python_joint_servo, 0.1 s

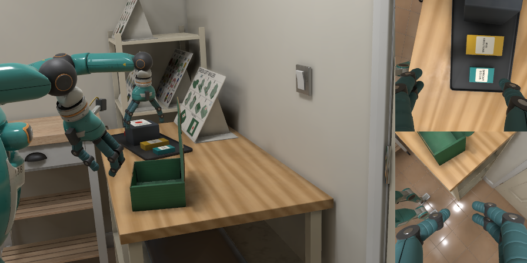R joints 80 118 -64 118 -55 66 -122, 374 -385 218, 29 32 -90, 76 -65 2, 36, tips 0 -27 146, 12 26 147, -12 26 147. L joints 97 62 -81 66 -86 95 38, 564 365 135, -4 16 -99, 97 24 -1, 126, tips 0 73 146, 12 -72 147, -12 -71 146. Torso joints 478. Base. Camera 345 -1402 539, 23 94 -25, 97 -25 -6
right.servo_j([1.403, 2.066, -1.124, 2.051, -0.963, 1.157, -2.123])
right.gripper.move(0.036)
right.move_thumb(0.000, -0.027, 0.146)
right.move_index(0.012, 0.026, 0.147)
right.move_middle(-0.012, 0.026, 0.147)
left.servo_j([1.691, 1.086, -1.419, 1.157, -1.502, 1.661, 0.659])
left.gripper.move(0.126)
left.move_thumb(0.000, 0.073, 0.146)
left.move_index(0.012, -0.072, 0.147)
left.move_middle(-0.012, -0.071, 0.146)
torso.move(0.478)
base.move(0.000, 0.000, 0.000)

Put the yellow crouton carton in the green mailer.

right.servo_j([1.403, 2.064, -1.124, 2.050, -0.964, 1.158, -2.123])
left.servo_j([1.691, 1.084, -1.420, 1.153, -1.502, 1.662, 0.657])
left.move_index(0.012, -0.072, 0.146)
base.move(0.018, 0.030, 0.003)
